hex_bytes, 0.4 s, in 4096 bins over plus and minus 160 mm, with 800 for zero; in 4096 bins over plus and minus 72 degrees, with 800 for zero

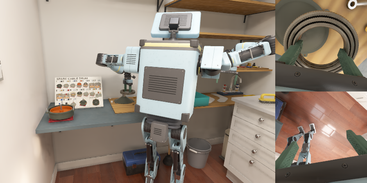R 675 242 1273, 0 100 0, 90 0 -43, 110. L -87 425 1634, 0 100 0, 53 0 -84, 80. Base. Camera 1359, 1 25 97, 100 -3 0

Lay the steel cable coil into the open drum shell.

80080080080080080000032385E7B7800800800292800800800
